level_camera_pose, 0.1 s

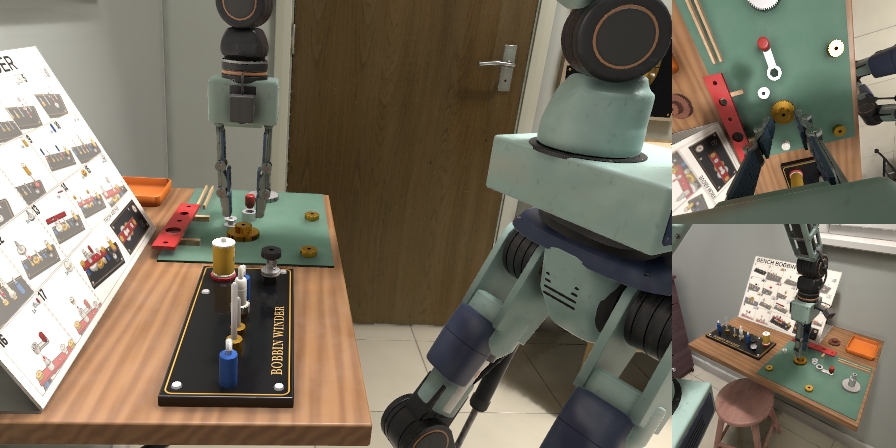R -120 275 801, 1 100 0, 100 -1 7, 36. Base. Camera 1137, 3 35 94, 100 -7 0
R470569450501600500600499507036 B500500500

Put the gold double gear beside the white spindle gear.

R470570451500600500600500507036
